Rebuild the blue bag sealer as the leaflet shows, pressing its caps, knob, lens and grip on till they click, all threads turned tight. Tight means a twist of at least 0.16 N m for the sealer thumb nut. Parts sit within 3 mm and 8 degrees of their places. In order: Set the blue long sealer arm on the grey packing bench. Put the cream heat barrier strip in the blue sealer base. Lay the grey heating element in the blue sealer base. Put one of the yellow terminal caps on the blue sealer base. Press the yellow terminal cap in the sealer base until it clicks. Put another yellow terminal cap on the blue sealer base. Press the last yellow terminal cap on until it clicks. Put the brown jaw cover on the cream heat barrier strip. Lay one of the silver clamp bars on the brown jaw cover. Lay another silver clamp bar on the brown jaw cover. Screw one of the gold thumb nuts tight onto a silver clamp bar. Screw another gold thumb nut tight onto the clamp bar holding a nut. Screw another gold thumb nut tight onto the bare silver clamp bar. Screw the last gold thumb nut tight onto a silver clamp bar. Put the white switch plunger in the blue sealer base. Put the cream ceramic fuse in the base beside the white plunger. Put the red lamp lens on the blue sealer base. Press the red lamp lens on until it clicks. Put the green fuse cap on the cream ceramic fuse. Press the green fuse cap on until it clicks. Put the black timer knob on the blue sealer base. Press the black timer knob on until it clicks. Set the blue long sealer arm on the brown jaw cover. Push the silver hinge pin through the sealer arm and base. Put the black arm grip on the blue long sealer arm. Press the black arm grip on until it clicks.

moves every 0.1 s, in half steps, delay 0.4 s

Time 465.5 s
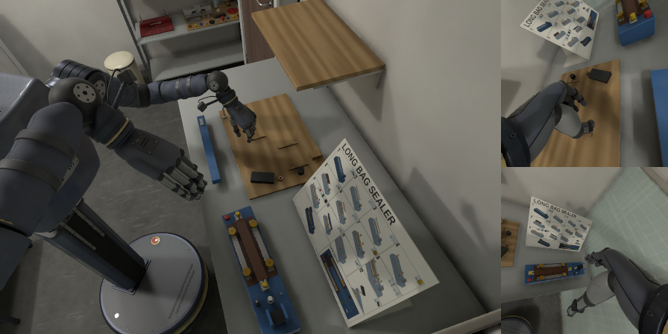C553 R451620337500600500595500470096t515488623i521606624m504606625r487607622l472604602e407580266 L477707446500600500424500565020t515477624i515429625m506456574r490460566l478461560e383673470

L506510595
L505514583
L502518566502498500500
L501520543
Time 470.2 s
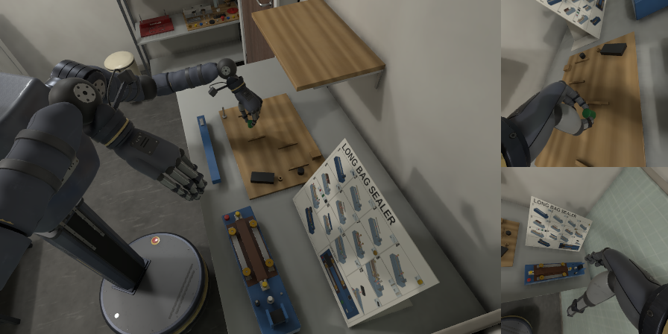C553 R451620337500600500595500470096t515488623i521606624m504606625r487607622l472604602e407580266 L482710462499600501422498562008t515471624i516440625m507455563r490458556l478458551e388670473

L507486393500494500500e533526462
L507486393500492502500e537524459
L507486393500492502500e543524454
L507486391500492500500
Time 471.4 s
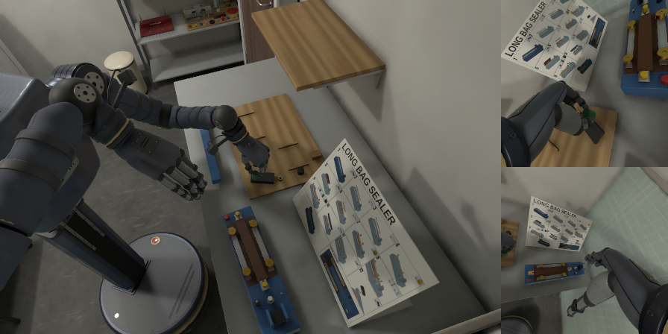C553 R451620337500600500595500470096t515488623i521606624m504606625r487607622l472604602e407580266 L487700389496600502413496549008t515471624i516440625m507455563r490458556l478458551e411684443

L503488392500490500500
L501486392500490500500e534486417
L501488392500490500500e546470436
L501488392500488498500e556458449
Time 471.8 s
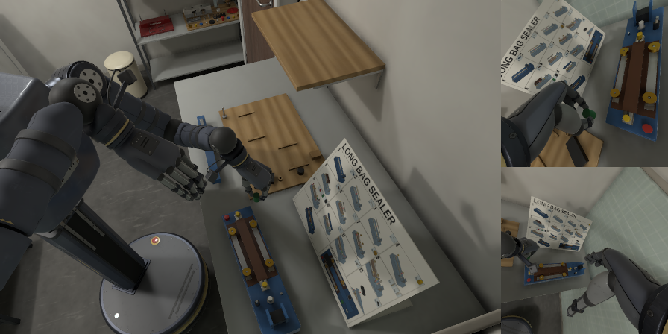C553 R451620337500600500595500470096t515488623i521606624m504606625r487607622l472604602e407580266 L488698366495600502410495543008t515471624i516440625m507455563r490458556l478458551e420685424

L500490394500488498500e558450449
L500490394498488500500e546452436
L498490393498488500500e524462417
L496492393498488498500
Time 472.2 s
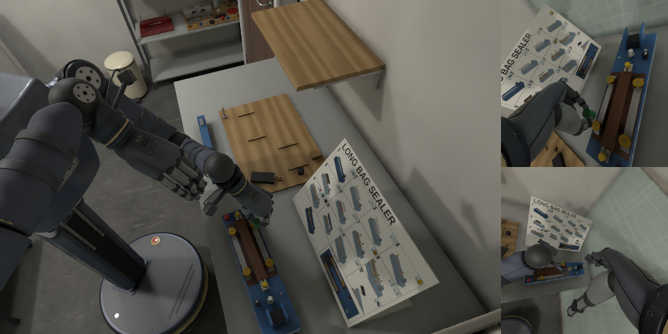C553 R451620337500600500595500470096t515488623i521606624m504606625r487607622l472604602e407580266 L488695343495600502407494536008t515471624i516440625m507455563r490458556l478458551e429679409

L494496392498488498500e505462409
L494500403499488496500e514452427
L495506419499490496500e518450445
L496514444497492495500e514460464
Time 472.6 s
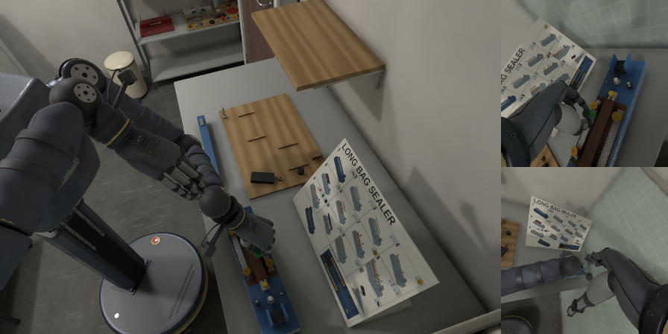C553 R451620337500600500595500470096t515488623i521606624m504606625r487607622l472604602e407580266 L488693320495600502404495527008t515471624i516440625m507455563r490458556l478458551e435671392

L497518465497494495500e508474481
L497514483499498496500t502488497i501510497r500499500e506486493
L499508494
hold
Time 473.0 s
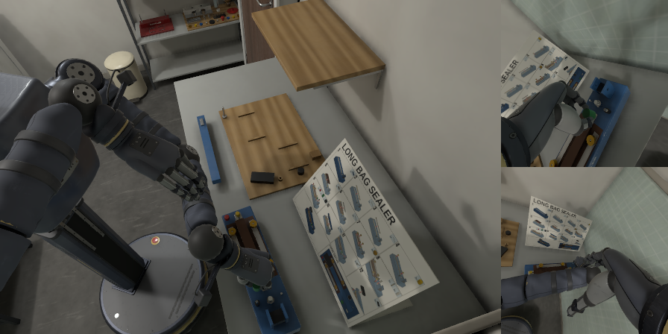C553 R451620337500600500595500470096t515488623i521606624m504606625r487607622l472604602e407580266 L487693302497600502402497520008t515471624i516440625m507455563r490458556l478458551e438663381

hold
hold
hold
L498502502
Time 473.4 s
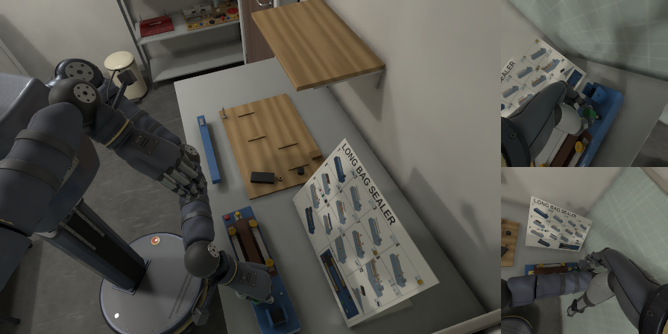C553 R451620337500600500595500470096t515488623i521606624m504606625r487607622l472604602e407580266 L487696297500600501401500517008t516470624i516440625m507455563r490457556l478458551e439659378

L498506500e503498505
L498510500e507494506
L500510500e507492506
L500510500t500489497e505494503
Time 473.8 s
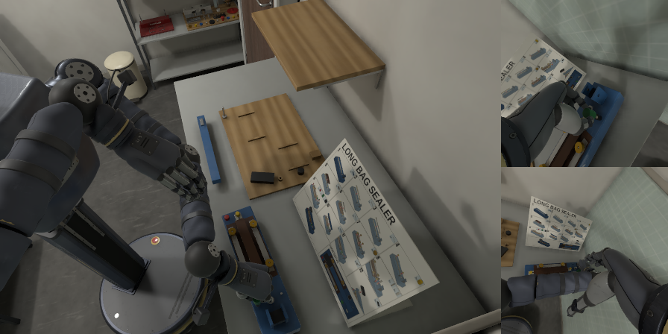C553 R451620337500600500595500470096t515488623i521606624m504606625r487607622l472604602e407580266 L487696297500600501402500517008t517470624i515439625m507455563r490457556l478458551e439659378

L500508500e505494503
L500510500e507492504
L500510500e505494505
L500510502e505494503
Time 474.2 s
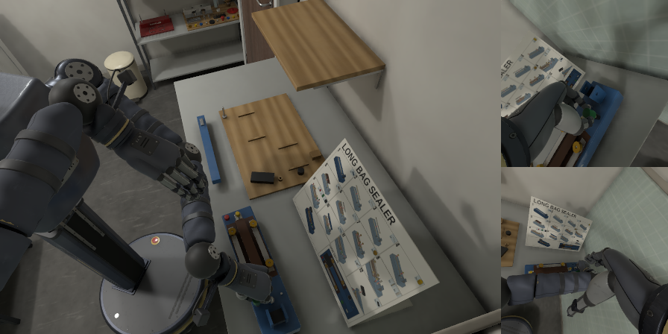C553 R451620337500600500595500470096t515488623i521606624m504606625r487607622l472604602e407580266 L487699297500600501402500517008t517470624i515439625m507455563r490457556l478458551e440658379

L500510502e505494503
L500510500e505492503
L500510500e506494501
L500510500e506494501
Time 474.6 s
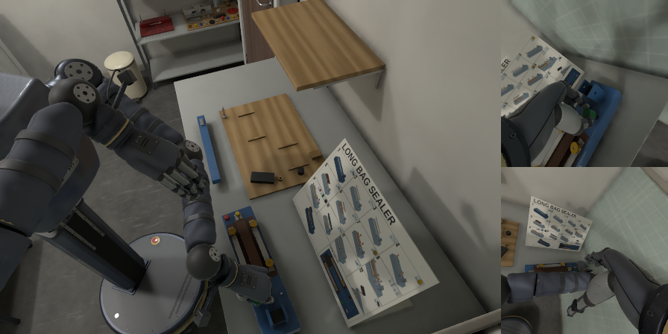C553 R451620337500600500595500470096t515488623i521606624m504606625r487607622l472604602e407580266 L487701297500600501402500517008t516470624i515439625m507455563r490457556l478458551e441656380

L500510500t499489497e504494501
L498508500e504494501
hold
L500500500
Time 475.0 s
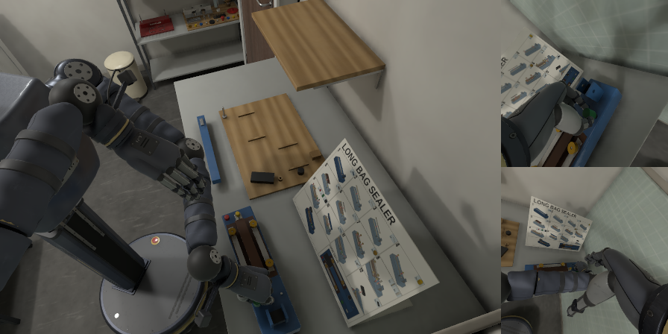C553 R451620337500600500595500470096t515488623i521606624m504606625r487607622l472604602e407580266 L487703297500600501402500517008t516470624i515439625m507455563r490457556l478458551e443655380

hold
hold
Lt500492498i501509498
L500498500t500497499i500503499e506490501
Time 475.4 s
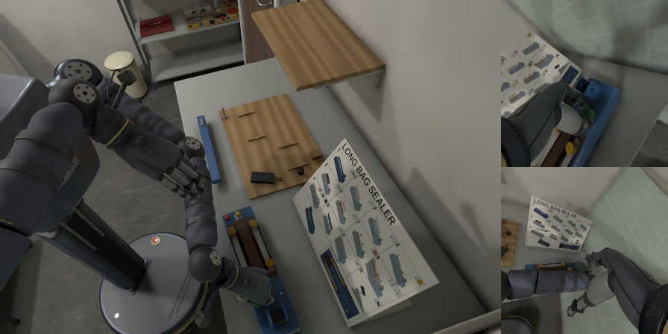C553 R451620337500600500595500470096t515488623i521606624m504606625r487607622l472604602e407580266 L487704297500600501402500517008t515470624i515439626m507455563r490457556l478458551e443654380

L500494500t500501500i500499500e509484504
L500490502t500502500i500498500e509484504
L500488502t500503500i500497500e509484504
L500486500498500500500t500504500i500497500e509484504
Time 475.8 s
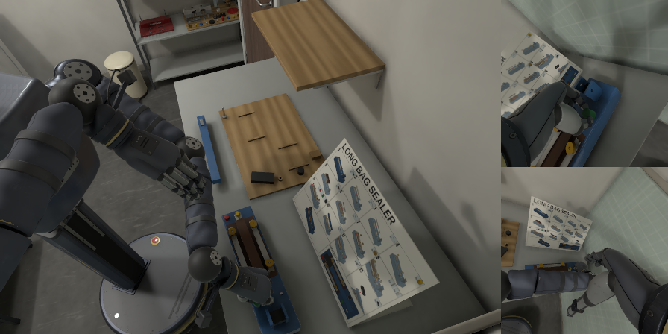C553 R451620337500600500595500470096t515488623i521606624m504606625r487607622l472604602e407580266 L487704297500600501402500517009t515470624i515439626m507455563r490457556l478458551e444653380

L500488500t500502500i500496500m500500502r500501501l500501501e509484504
L500488502t500499500m500499504r500503503e509486504
L500492502t500499500m500501506r500502506l501502505e506492501
Lm500501503l501501504e502496500
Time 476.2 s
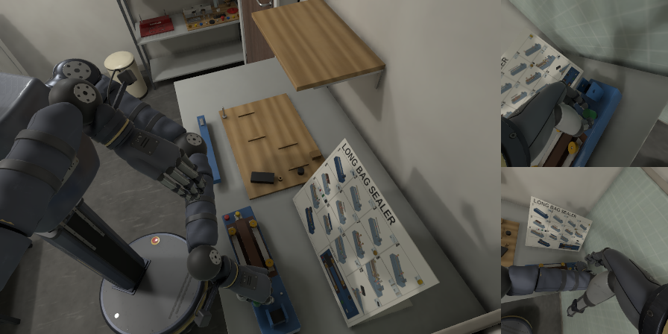C553 R451620337500600500595500470096t515488623i521606624m504606625r487607622l472604602e407580266 L487702297500600500402500517014t515474624i515436626m507455563r490457556l478458551e446650381

Lm500502505r500500503
Lm499501505r500500502l500501504
Lt500496500i500506499m499500505r500500504l501501504
Lt500495500i500507499
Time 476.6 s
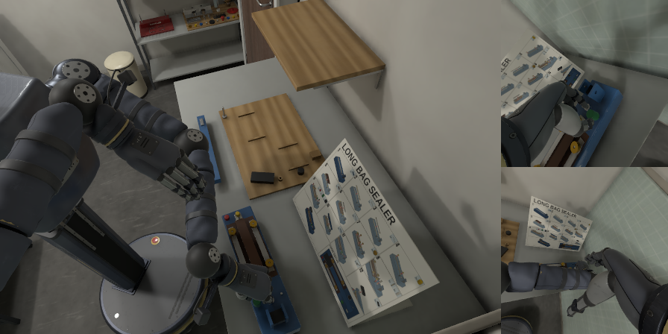C553 R451620337500600500595500470096t515488623i521606624m504606625r487607622l472604602e407580266 L487700297500600500402500517015t515474624i515433626m507455568r490460560l478460554e447648382

Li500506500
Lt500496500i500504500
Lt500496500
Lt500500499
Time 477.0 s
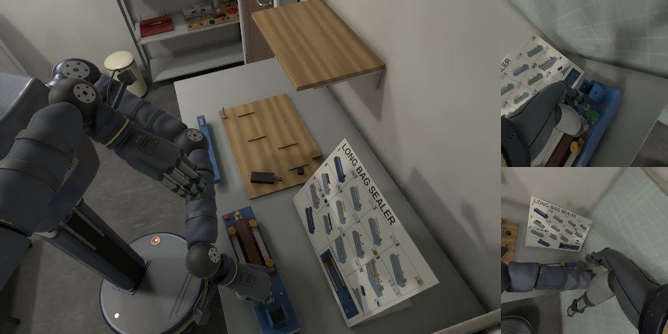C553 R451620337500600500595500470096t515488623i521606624m504606625r487607622l472604602e407580266 L487700297500600500402500517009t515471624i516437625m506457574r490460565l479461559e447648382

L500502500t500493498i501509498m500500499r500500499l500500499
L500508500t500499500i500501500m500500501r500500501l500500501
L500514500t500493499i501507498m500500499r500500499l500500499
L498514500t500502501i500496501m500500501r500500501l500500501
